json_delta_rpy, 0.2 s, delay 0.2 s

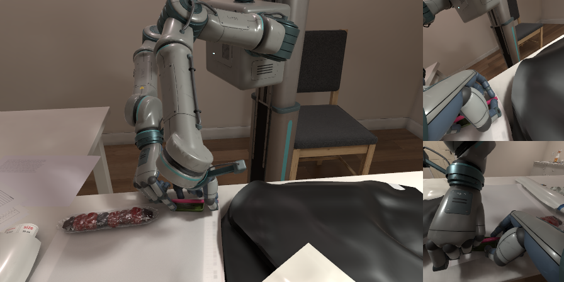R 447 384 19, -42 41 -81, 74 67 -4, 5, tips 15 31 121, 16 67 123, 7 34 82, -8 30 74, -18 31 66. L 369 420 5, -20 9 -97, 39 92 1, 0, tips 18 -37 104, 20 -55 103, 7 -33 74, -8 -29 67, -18 -31 59. Camera 610 890 462, -39 -78 -49, -89 45 0

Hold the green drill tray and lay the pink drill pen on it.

{"right": {"grip": 0.04}, "left": {"grip": 0.03, "thumb": {"thumb_x": -0.7, "thumb_y": -2.7, "thumb_z": -2.6}, "index": {"index_x": -0.2, "index_y": 0.5, "index_z": -0.9}, "middle": {"middle_x": 0.0, "middle_y": -2.1, "middle_z": 6.5}, "ring": {"ring_x": -0.9, "ring_y": -1.0, "ring_z": 4.0}, "little": {"little_x": 0.5, "little_y": -1.0, "little_z": 6.0}}}
